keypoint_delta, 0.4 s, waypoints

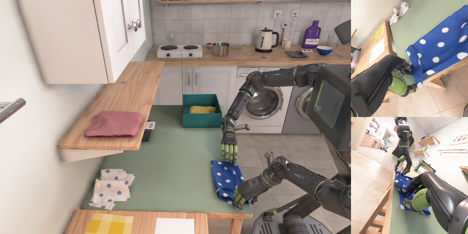R 261 775 880, -4 79 -61, -14 -61 -78, 22, tips 15 28 124, 21 65 125, 4 65 125, -13 65 122, -27 67 110. L 264 783 640, 1 100 -1, 100 -1 -4, 38, tips 15 -20 124, 21 -73 126, 4 -73 126, -12 -74 122, -28 -75 109. Base. Camera 1625, -1 51 86, 100 3 0

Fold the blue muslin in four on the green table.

R501498504499498497500503504t500500500i500500500m500500500r500500500l500500500 L500498499495500501504500501t500500500i500500500m500500500r500501500l499500501 B500500500
